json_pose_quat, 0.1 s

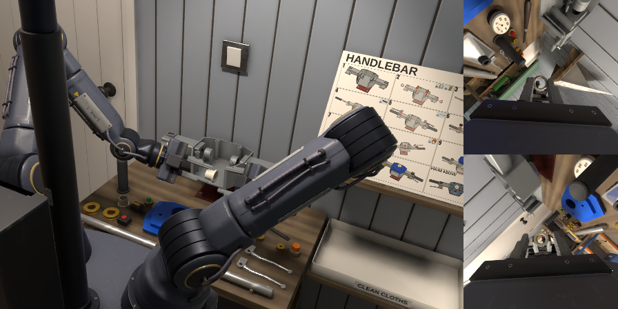R 437 -106 205, 39 86 -32, -65 0 -76, 50. L 436 -45 207, 38 -87 -32, 64 0 77, 27. Base. Camera -473 -458 850, 81 31 -50, 40 -91 9
{"right": {"position": [0.437, -0.106, 0.205], "rotation": [0.578, -0.703, 0.410, 0.061], "gripper": 0.050}, "left": {"position": [0.436, -0.045, 0.207], "rotation": [0.580, 0.705, 0.403, -0.064], "gripper": 0.027}, "base": [0.000, 0.000, 0.000]}

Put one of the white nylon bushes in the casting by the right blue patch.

{"right": {"position": [0.439, -0.084, 0.205], "rotation": [0.578, -0.703, 0.409, 0.062]}, "left": {"gripper": 0.000}}
